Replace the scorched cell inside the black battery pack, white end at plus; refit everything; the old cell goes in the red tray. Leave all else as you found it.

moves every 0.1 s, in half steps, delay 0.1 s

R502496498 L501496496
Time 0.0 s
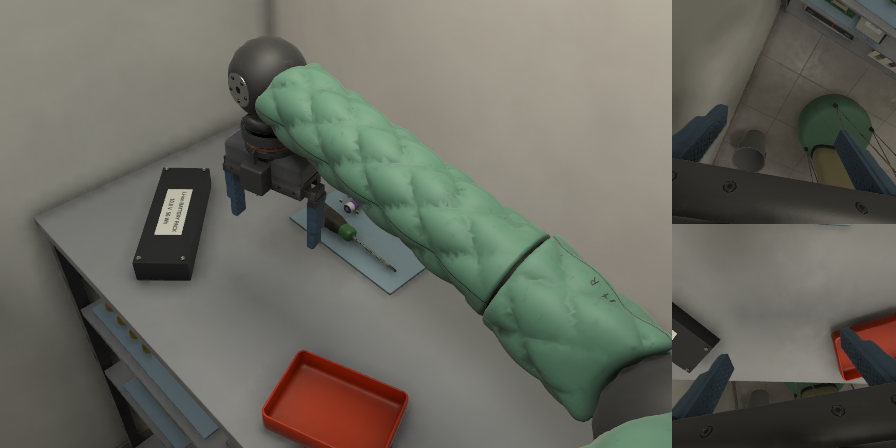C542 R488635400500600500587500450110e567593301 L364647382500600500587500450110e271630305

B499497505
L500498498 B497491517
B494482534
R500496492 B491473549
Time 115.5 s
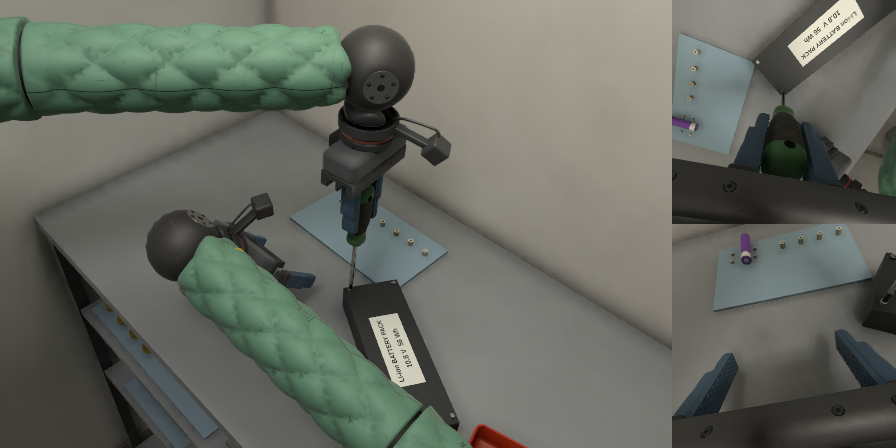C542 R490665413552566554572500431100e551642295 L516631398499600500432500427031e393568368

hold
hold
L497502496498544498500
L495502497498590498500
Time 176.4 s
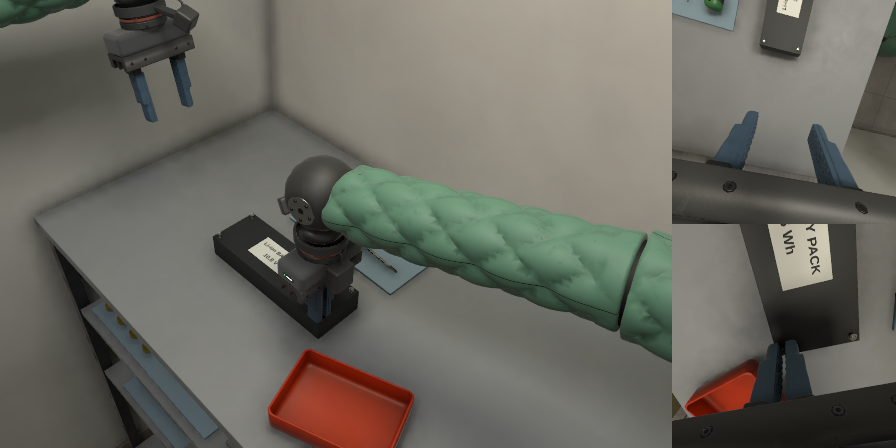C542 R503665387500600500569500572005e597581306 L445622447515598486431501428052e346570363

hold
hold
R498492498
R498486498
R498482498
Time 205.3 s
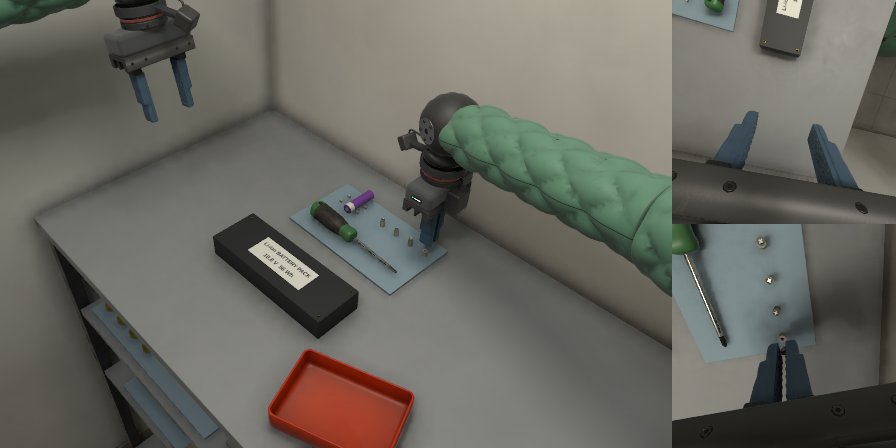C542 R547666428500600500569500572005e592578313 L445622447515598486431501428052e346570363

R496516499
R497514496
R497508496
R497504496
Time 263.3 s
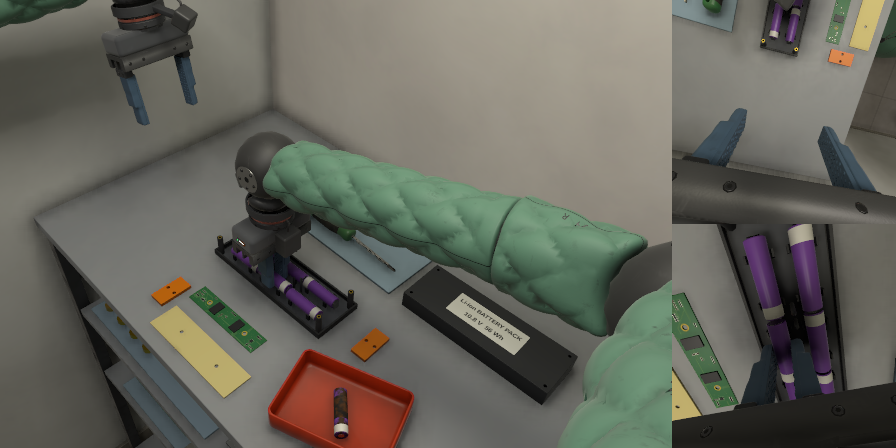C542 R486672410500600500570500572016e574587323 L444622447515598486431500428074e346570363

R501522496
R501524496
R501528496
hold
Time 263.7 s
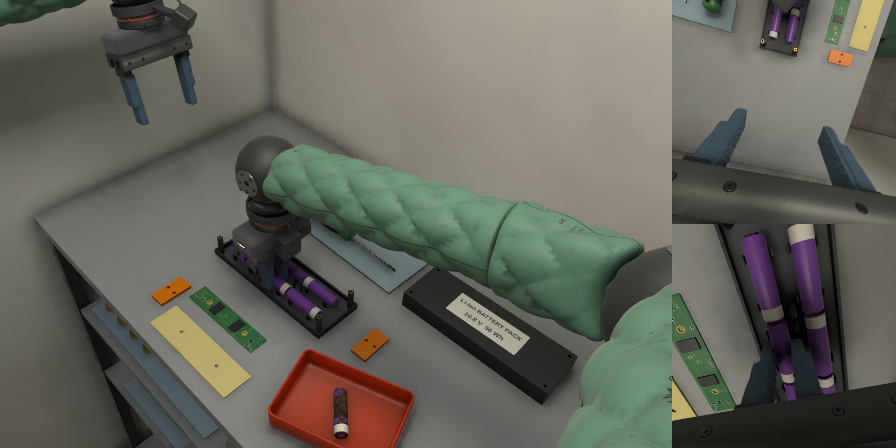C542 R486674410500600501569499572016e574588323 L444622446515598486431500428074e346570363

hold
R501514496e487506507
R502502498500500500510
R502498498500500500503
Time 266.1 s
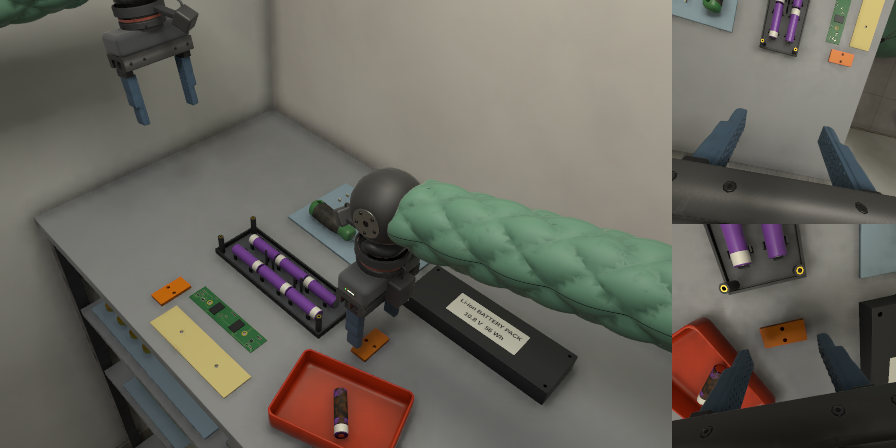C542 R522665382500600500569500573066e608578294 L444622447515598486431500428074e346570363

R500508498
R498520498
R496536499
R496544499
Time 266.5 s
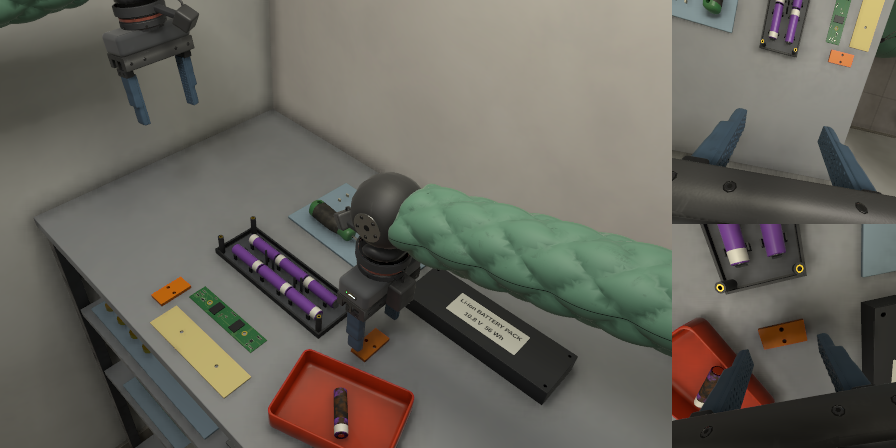C542 R522667382500600500569500573066e608579294 L445622447515598486431500428074e346570363

R498538498
R498522498
R500508498
hold
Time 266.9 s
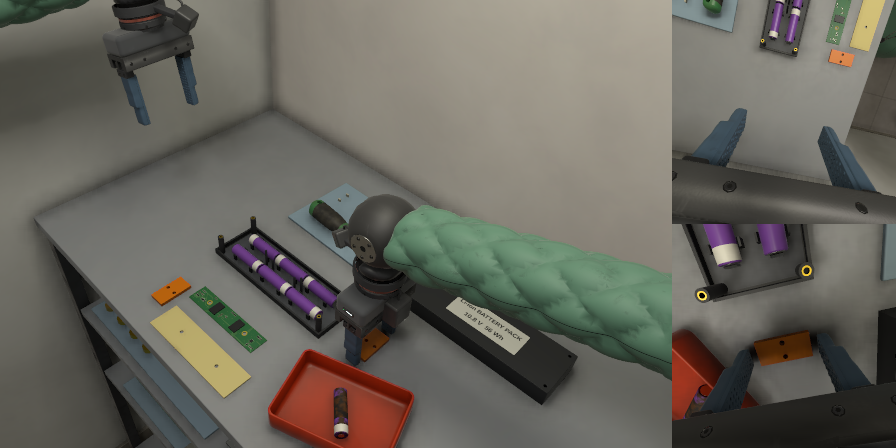C542 R522675382500600500569500573066e606583294 L445622447515598486431500428074e346570363

hold
R498496498502500500484
hold
R498496498500500500500
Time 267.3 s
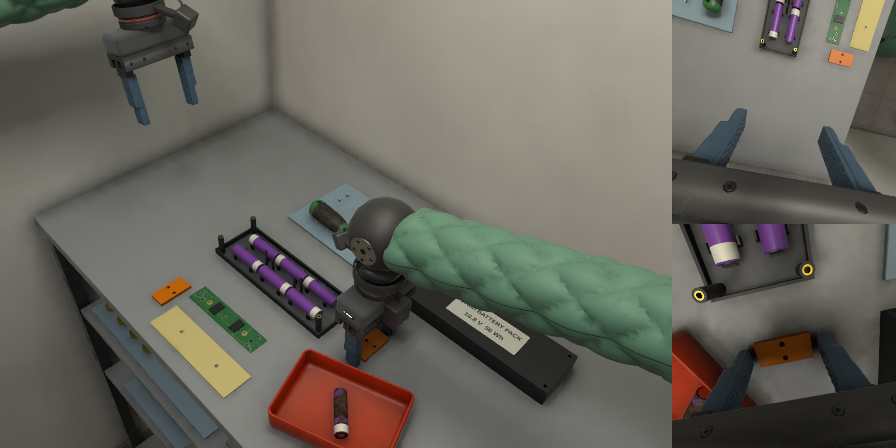C542 R522676382500600500569500573066e606583294 L445622447515598486431500428074e346570363

R498496498500500500494
hold
hold
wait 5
R498490498
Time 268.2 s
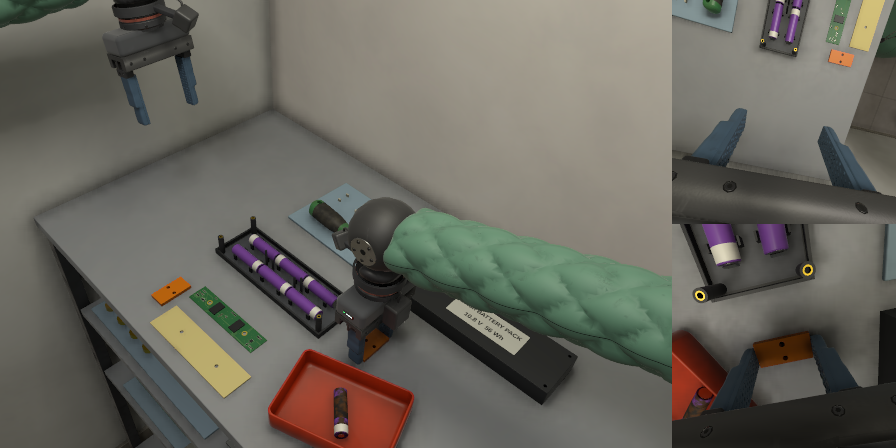C542 R522676382500600500569500573054e606583294 L445622447515598486431500428074e346570363

R496482501
R491462506
R482446512e485486527
R465440529e472482546
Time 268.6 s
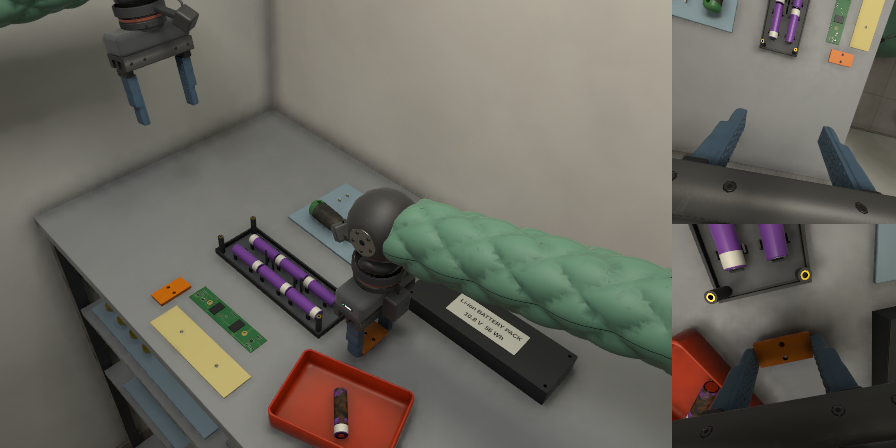C542 R521671383500600501569500573054e606582294 L445622447515598486431500428074e346570363

R445446545
R426464563
R416482573500502500500
R413498576
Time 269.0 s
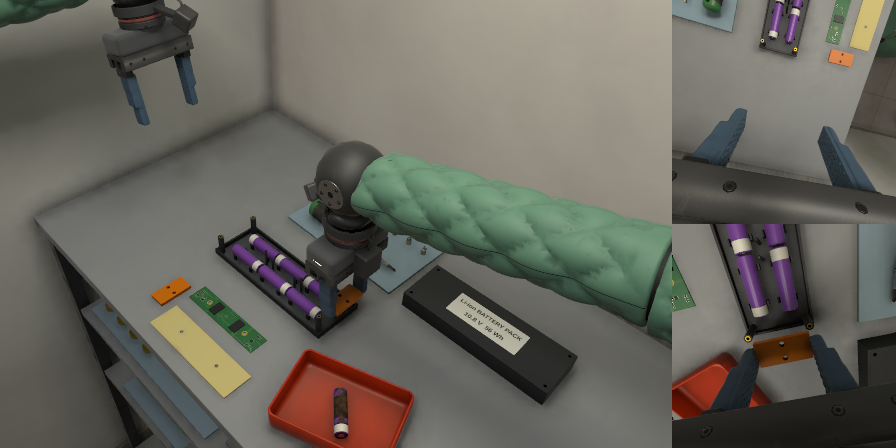C542 R510662394500600500569500573054e600579304 L444622447515598486431500428074e346570363

R425504567e415516575
R444506547
R464504527
R485502509
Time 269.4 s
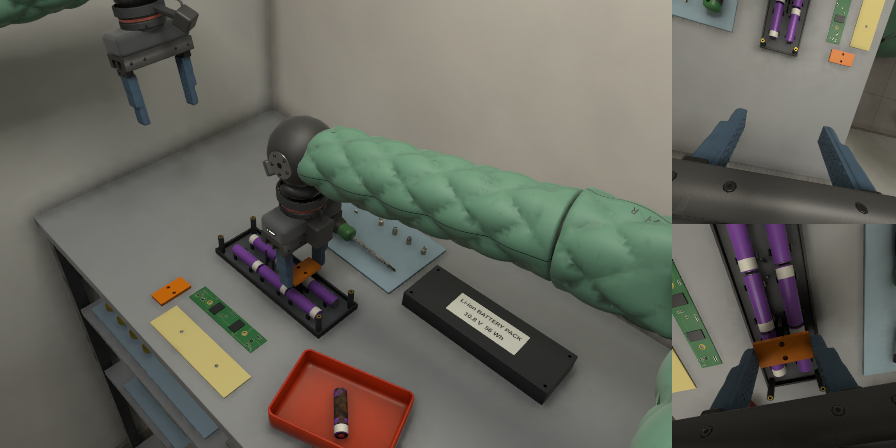C542 R496664406500600500570500572054e585581318 L444622447515598486431500428074e346570363

hold
hold
R500498498
hold
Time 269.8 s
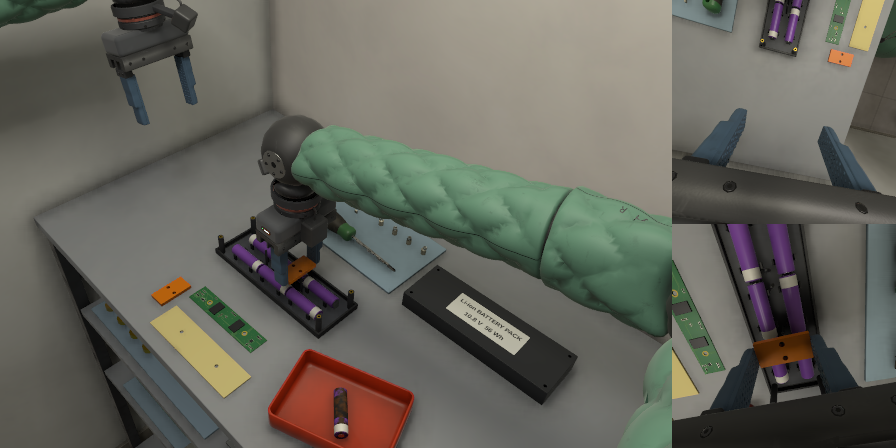C542 R495664407500600501569500572054e583582319 L444622447515598486431500428074e346570363

hold
R500502498
R500506498
R500508498
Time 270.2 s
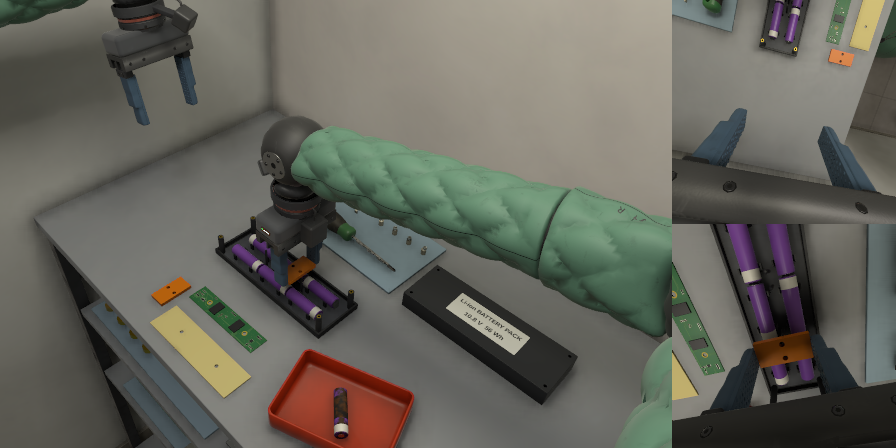C542 R495665407500600500569500572054e583582319 L444622447515598486431500428074e346570363

R500506498
R500508498
R500512498
R500516498
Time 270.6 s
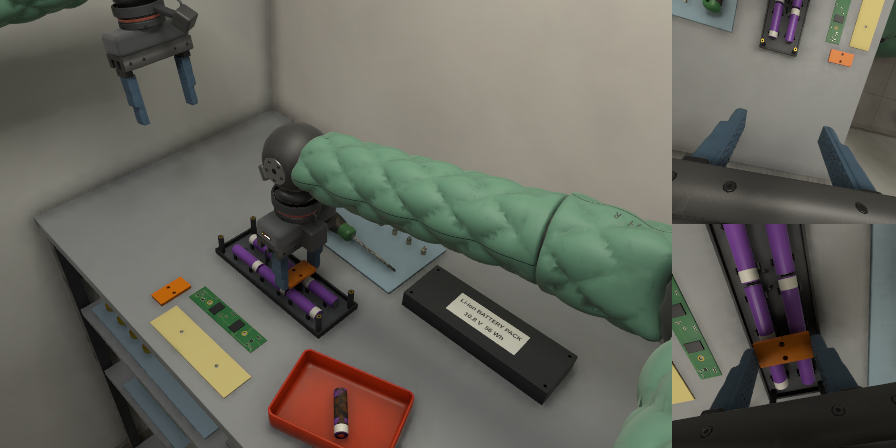C542 R495667407500600500569500572054e583583319 L444622447515598486431500428074e346570363

R500516498
R500510498
R500506498
hold
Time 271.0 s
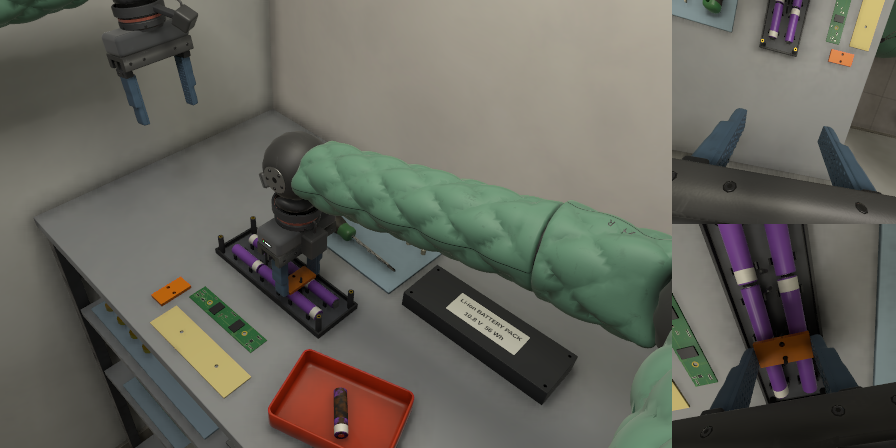C542 R495670407500600500569500572054e582585319 L444622447515598486431500428074e346570363

hold
R500500498500500500510
R500500498500500500509
hold
hold
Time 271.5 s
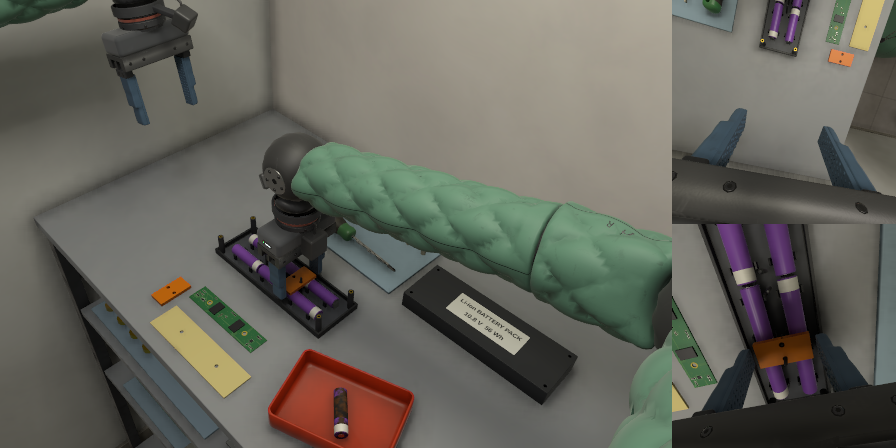C542 R495671407500600500569500572064e582585319 L444622447515598486431500428074e346570363

R499492496
R499488496
R498478498
R498468498
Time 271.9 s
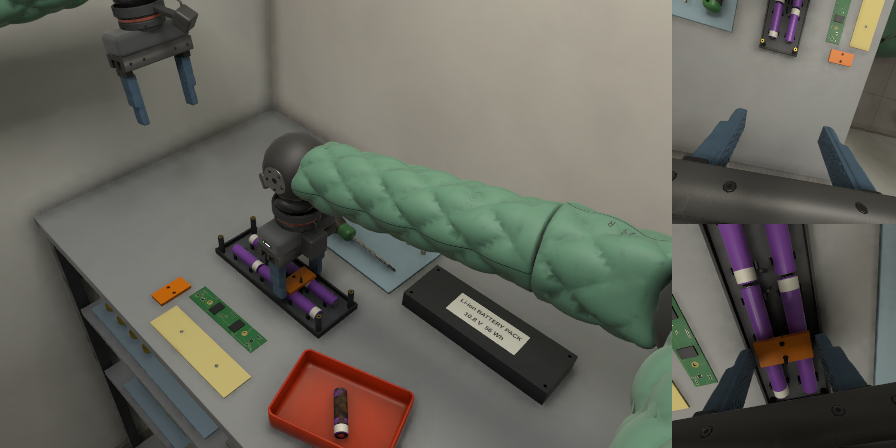C542 R495670407500600500569500572063e582585319 L444622447515598486431500428074e346570363

R483462497
R461464497e471492528
R428474495500500500504e451498540
R397484495e428508550
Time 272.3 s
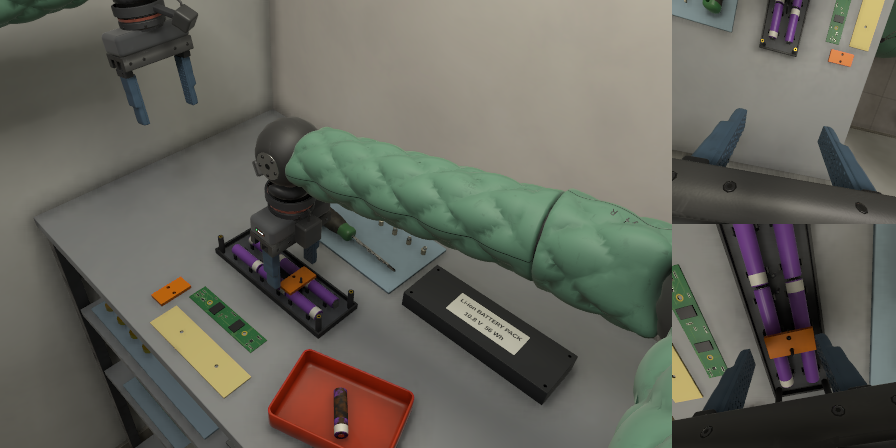C542 R491664407500600501569500572063e581582320 L444622447515598486431500428074e346570363

R377494493
R366498493
R372502492500498500500
R380506492e401522545
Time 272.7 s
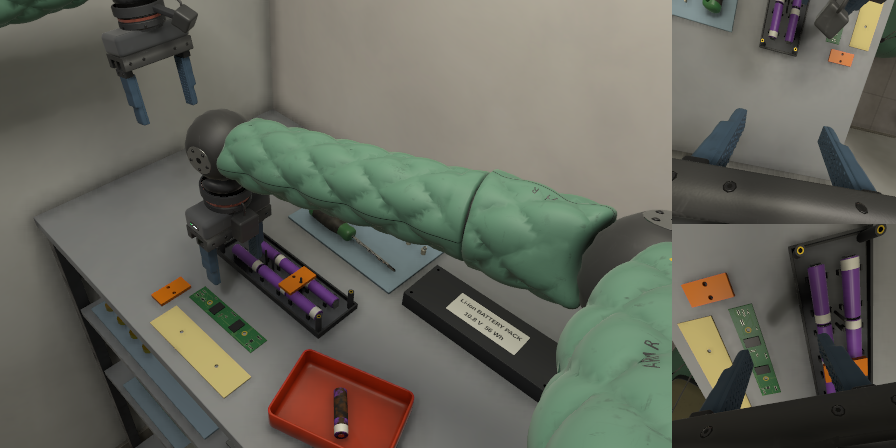C542 R465662406500600500569500572067e563585331 L444622447515598486431500428074e346570363

R403510494e413518537
R434510494e433516525
R465508497
hold
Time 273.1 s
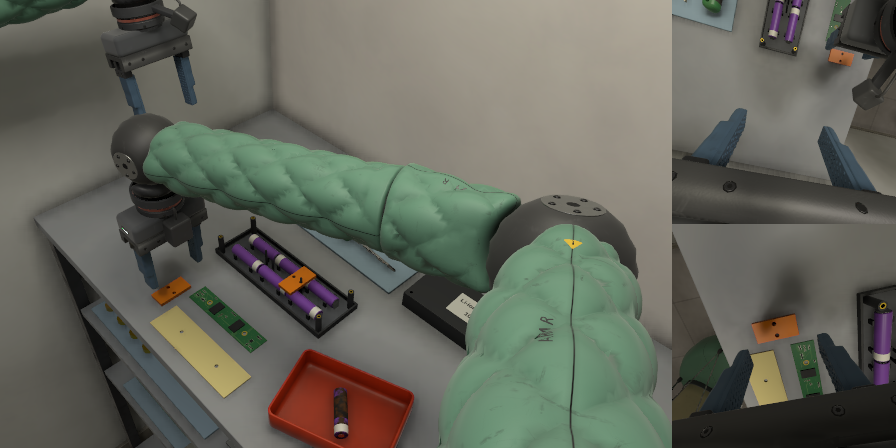C542 R448665405500600500569500573067e552587336 L444622447515598486431500428074e346570363

hold
hold
hold
R499496496
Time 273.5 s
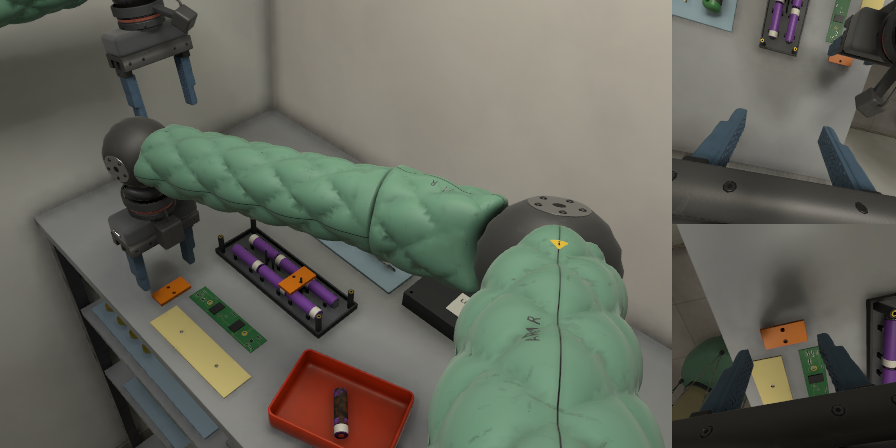C542 R446665405500600500569500572067e551588336 L444622447515598486431500428074e346570363

hold
R501496496
hold
hold
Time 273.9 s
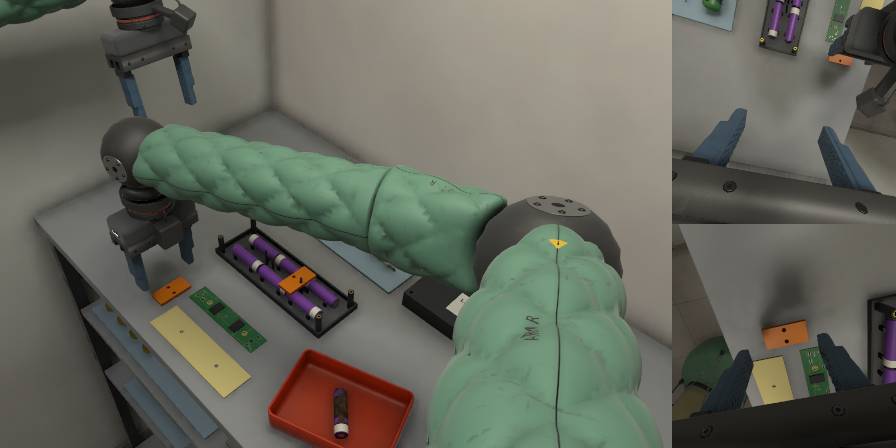C542 R446665405500600500569500573067e551588336 L444622447515598486431500428074e346570363

hold
R504508497
R504520497
R504536497
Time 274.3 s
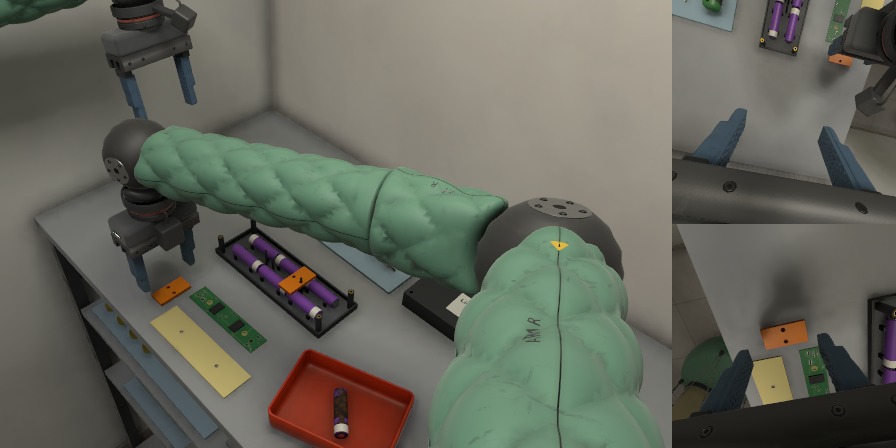C542 R446666405500600500569500573067e551588336 L444622447515598486431500428074e346570363

R502544498500500500500
R502538498
R502522498
R502508498
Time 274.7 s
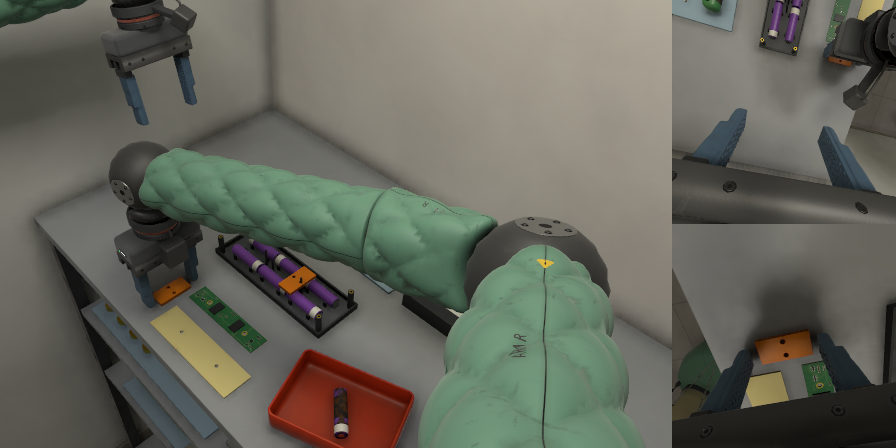C542 R446675405500600500569500573067e549592335 L444622447515598486431500428074e346570363

hold
hold
R502496498500500500483
hold
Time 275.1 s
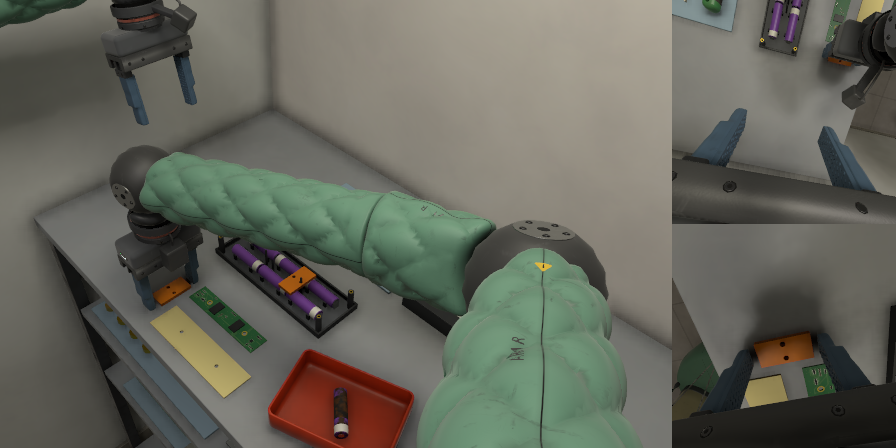C542 R446676405500600500569500573067e549593335 L444622447515598486431500428074e346570363

hold
hold
hold
R502496498500500500494
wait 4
R504498499
hold
hold
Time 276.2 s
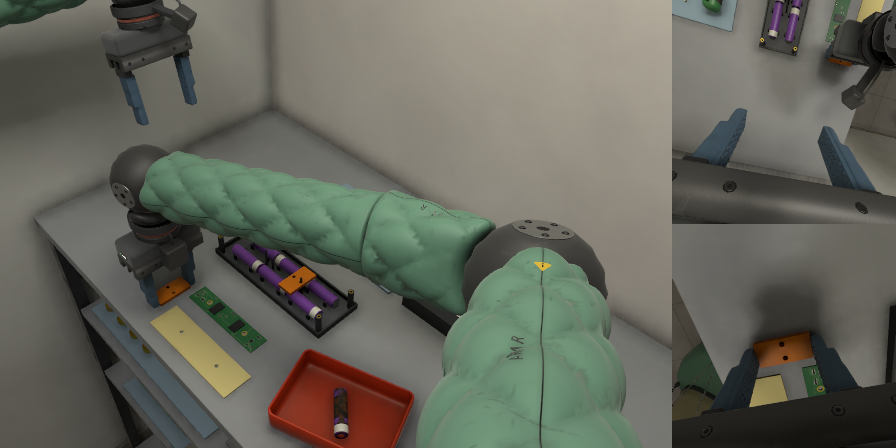C542 R446676405500600500569500573054e549593335 L444622447515598486431500428074e346570363

hold
R502490498
R502480498
R511460502e501482508
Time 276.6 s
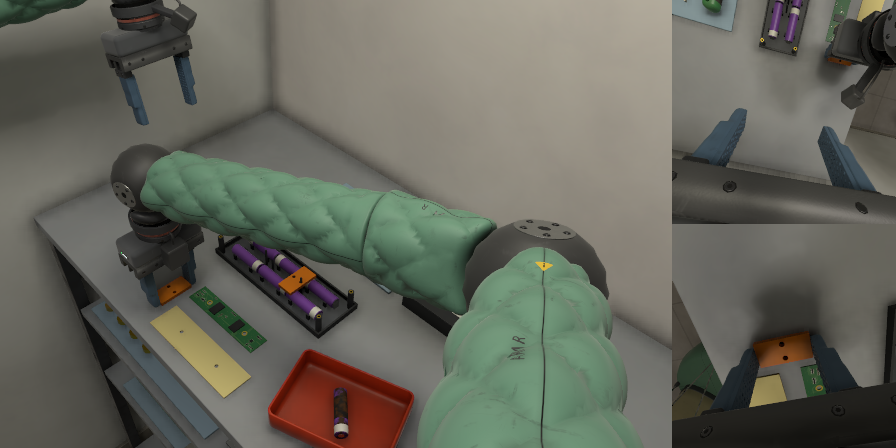C542 R447675405500600500569500573054e549593335 L444622447515598486431500428074e346570363

R523444506e513472506
R550438517e526472499
R576446524e535474493
R600466534e544480485
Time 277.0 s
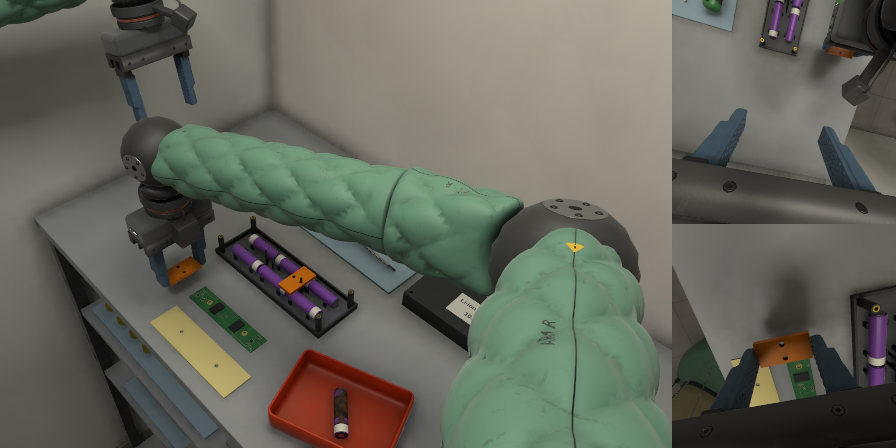C542 R453665408500600500569500573054e554587335 L444622447515598486431500428074e346570363

R611486536500502500500e543488482
R611502536e537496481
R600506534e528498485
R574506525
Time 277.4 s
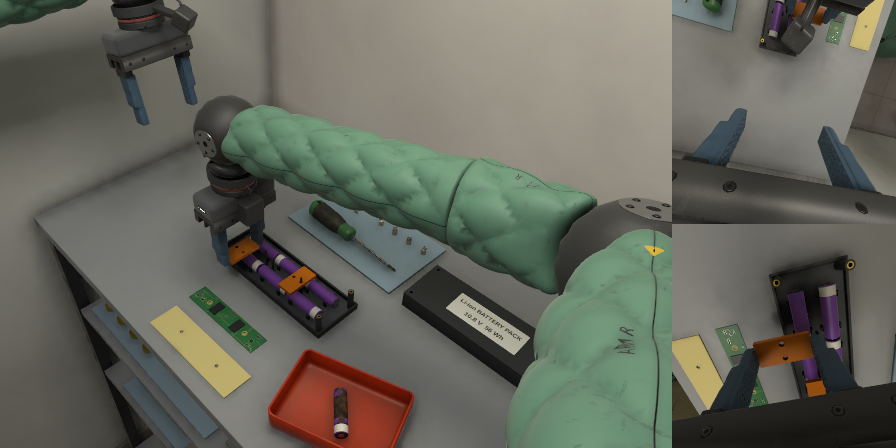C542 R475663416500600500569500572054e565583331 L444622447515598486431500428074e346570363

R546504516
R522502506
hold
hold
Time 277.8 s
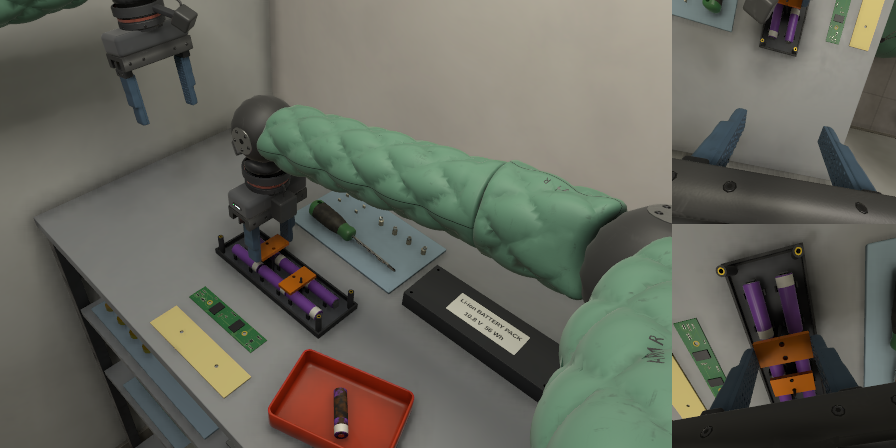C542 R484664419500600500569500572054e570583328 L444622447515598486431500428074e346570363

hold
hold
hold
R498496498
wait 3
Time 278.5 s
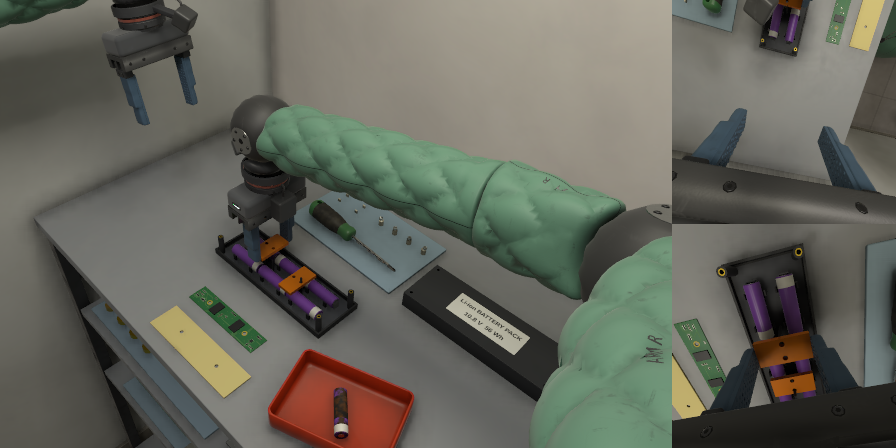C542 R483664419500600500569500572054e569583329 L444622447515598486431500428074e346570363

R499502496
R497506496
R497508496
R499506496
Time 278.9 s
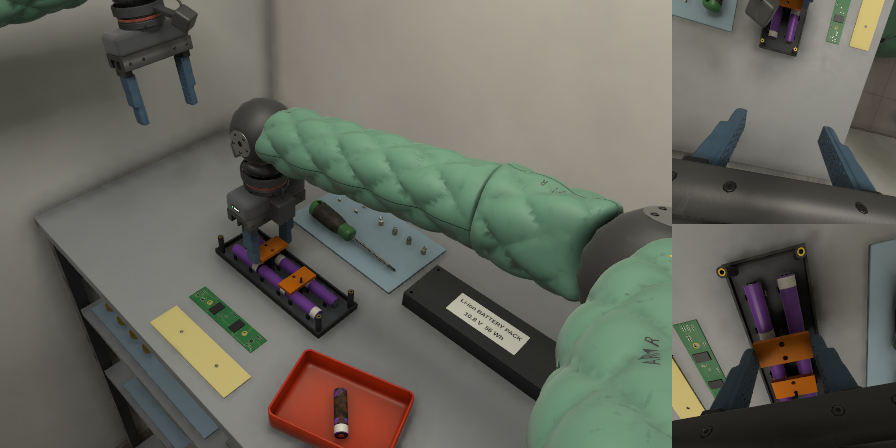C542 R483665419500600500569500572054e569583329 L444622447515598486431500428074e346570363

R502508498
R502512498
R500516498
R499516496
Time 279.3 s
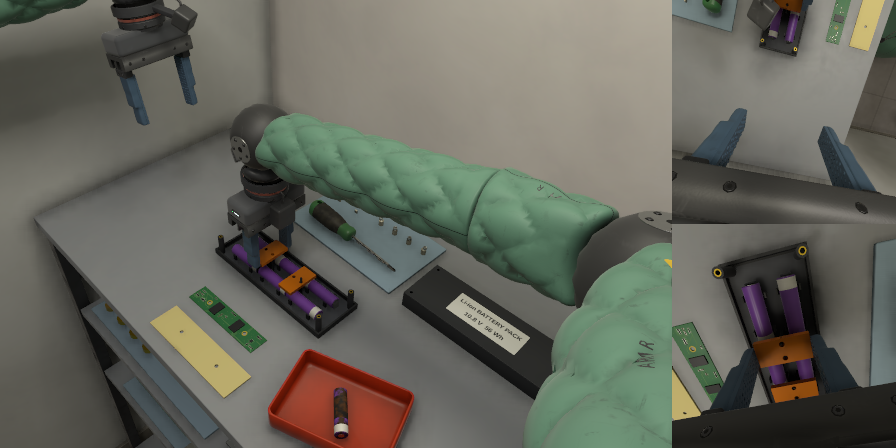C542 R483668419500600500570500572054e569584328 L444622447515598486431500428074e346570363

R500510498
R502506498
hold
hold
hold
